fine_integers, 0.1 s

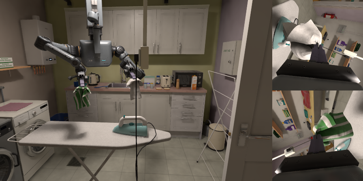R 555 -180 1255, 88 0 -48, -48 0 -88, 2. L 602 215 1298, 86 12 -50, 50 7 86, 4. Base. Camera 1783 -210 1497, -91 34 -23, 35 94 0
55475,-17962,125511,-15702,15679,-9279,213,60234,21484,129842,14876,17140,9833,361,0,0,0

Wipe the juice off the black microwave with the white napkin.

55502,-18132,125563,-15708,15660,-9276,316,60273,21321,129847,14865,17138,9847,366,-1336,3165,410
